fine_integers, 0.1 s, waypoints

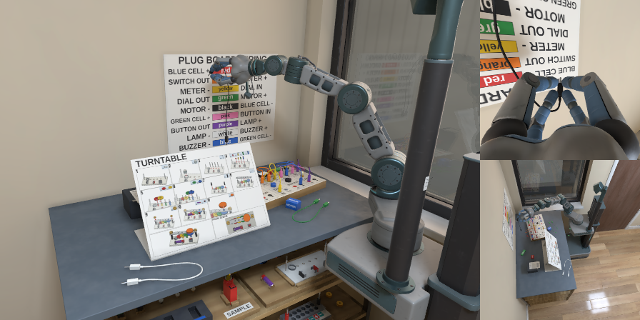R 766 235 488, 87 48 -15, -23 65 72, 17, tips 0 -18 158, 18 0 157, 0 18 156, -18 0 156. Base. Camera -468 866 610, 81 -49 -33, -51 -86 2
76619,23489,48782,2893,18028,9636,1731,0,-1834,15754,1829,0,15749,0,1797,15607,-1761,0,15560,0,0,0

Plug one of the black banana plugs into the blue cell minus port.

82018,29556,38806,2591,19495,9559,269,0,-1831,15756,1795,0,15811,0,321,14833,-287,0,14802,2,1,-2
